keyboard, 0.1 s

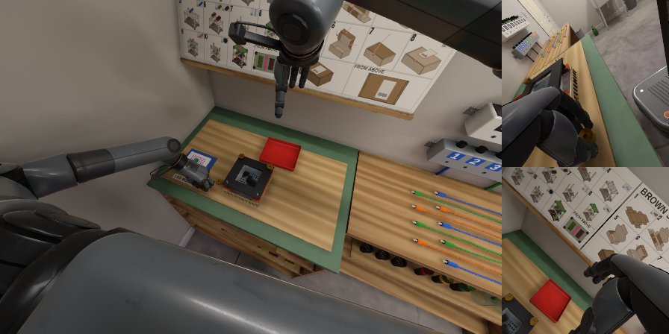R 77 260 377, 0 100 0, 27 0 96, 96, tips 17 -13 122, 29 106 123, 6 107 125, -18 107 121. L -202 672 354, 1 100 -1, -98 1 21, 19, tips 17 -29 123, 25 -64 124, 6 -65 124, -14 -42 57. Base. Head 16 56. Camera 713, 0 83 56, 100 0 0

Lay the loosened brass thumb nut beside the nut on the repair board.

L> f1 x16
